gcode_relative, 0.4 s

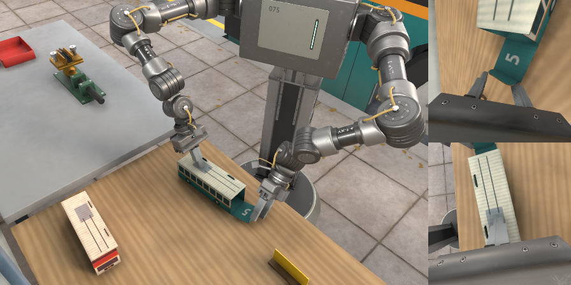R 519 -141 890, 13 41 -90, 95 -30 1, 0. L 589 97 837, 61 -19 -77, -73 23 -64, 51. Base. Camera 1218 244 1741, -66 -31 -69, -43 90 0

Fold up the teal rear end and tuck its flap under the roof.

T1 G91 G1 X0.0 Y0.0 Z0.0 A0.0 B0.0 C0.0 S0.5
T2 G91 G1 X-5.2 Y-8.1 Z24.8 A-1.3 B0.3 C-2.0 S50.7
